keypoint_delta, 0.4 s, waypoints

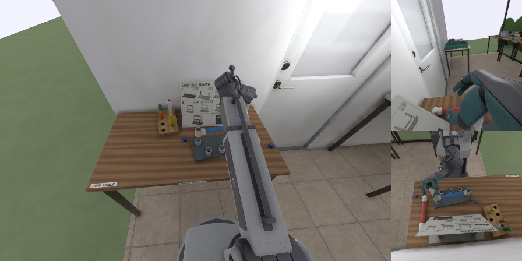R 269 447 665, 18 73 66, 96 1 -26, 40, tips 15 20 122, 24 75 123, 6 75 123, -8 30 77, -19 33 70. Base. Camera 747, 0 74 67, 100 0 0

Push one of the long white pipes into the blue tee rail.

R499525499506499501498497503t500500500i500500500m500500500r499500501l501500500 B500500500
